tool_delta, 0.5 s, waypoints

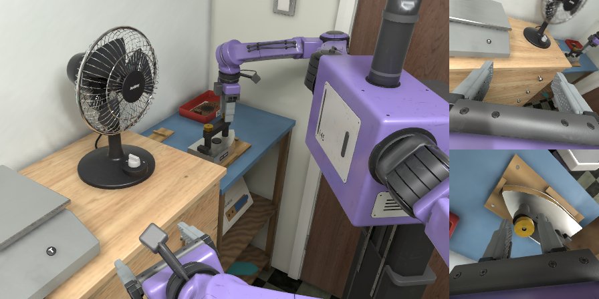R 41 639 1267, 0 100 -1, 30 0 -96, 42. L -77 455 450, -46 36 81, 80 -22 56, 94. Base. Camera 775, 3 52 85, 100 -5 0

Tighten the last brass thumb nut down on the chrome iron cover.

R500500500500501360500 L500500500 B500500500
